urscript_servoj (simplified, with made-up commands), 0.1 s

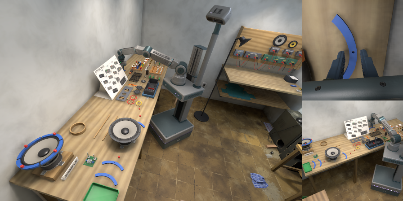R joints 48 71 -20 42 21 70 -112, 472 -577 31, 0 0 -100, 76 -65 0, 28. Torso joints 506. Base. Camera 1060 941 848, -46 -64 -62, -85 51 10
servoj([0.8330, 1.2444, -0.3562, 0.7280, 0.3674, 1.2133, -1.9555])
rq_move(190)
set_torso([0.506])
set_base([0.000, 0.000, 0.0000])

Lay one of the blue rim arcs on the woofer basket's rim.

servoj([0.8354, 1.2695, -0.3507, 0.7206, 0.3676, 1.1938, -1.9536])
set_base([0.000, 0.000, 0.0001])
